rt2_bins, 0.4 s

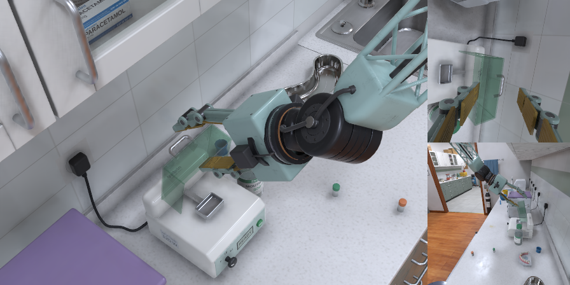R 793 487 1148, 80 0 -60, 60 0 80, 80. Camera 295 949 1870, 48 -49 -73, -76 -64 -8

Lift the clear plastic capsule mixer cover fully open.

0 146 128 140 127 124 128 140
